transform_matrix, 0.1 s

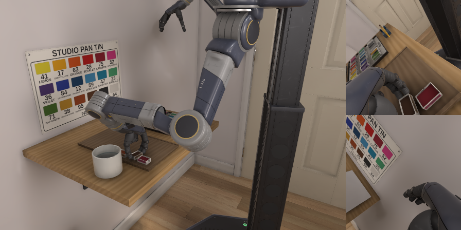R 366 -383 409, 0 0 -100, 100 0 0, 96, tips 15 -12 123, 21 106 124, 4 106 125, -13 107 122, -28 104 102. L 391 196 27, -1 -1 -100, 52 86 -1, 38, tips 15 -19 124, 24 -72 125, 6 -72 126, -10 -40 66, -21 -39 60. Base. Camera 117 965 495, 17 -91 -37, -98 -18 0
right matrix: 0.000 1.000 -0.002 0.366 1.000 0.000 0.002 -0.383 0.002 -0.002 -1.000 0.409; gripper: 0.096; thumb: 0.015 -0.012 0.123; index: 0.021 0.106 0.124; middle: 0.004 0.106 0.125; ring: -0.013 0.107 0.122; little: -0.028 0.104 0.102
left matrix: -0.857 0.515 -0.010 0.391 0.515 0.857 -0.010 0.196 0.003 -0.014 -1.000 0.027; gripper: 0.038; thumb: 0.015 -0.019 0.124; index: 0.024 -0.072 0.125; middle: 0.006 -0.072 0.126; ring: -0.010 -0.040 0.066; little: -0.021 -0.039 0.060
base: 0.000 0.000 0.000

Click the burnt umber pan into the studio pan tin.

right matrix: 0.000 1.000 -0.002 0.366 1.000 0.000 0.001 -0.383 0.001 -0.002 -1.000 0.409
left gripper: 0.020; thumb: 0.017 -0.047 0.117; index: 0.023 -0.060 0.122; middle: 0.005 -0.062 0.122; ring: -0.010 -0.040 0.063; little: -0.021 -0.039 0.058
